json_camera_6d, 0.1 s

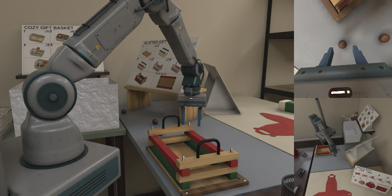R 181 102 944, 2 98 20, -97 -2 24, 52. Base. Camera 350, -2 -98 -20
{"arm": {"position": [0.181, 0.102, 0.944], "rotation": [-0.237, 0.195, -0.952, -0.971, -0.025, 0.237], "gripper": 0.052}, "base": [0.000, 0.000, 0.000]}

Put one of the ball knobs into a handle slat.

{"arm": {"position": [0.182, 0.106, 0.945], "rotation": [-0.217, 0.196, -0.956, -0.976, -0.021, 0.217], "gripper": 0.052}, "base": [0.000, 0.000, 0.000]}
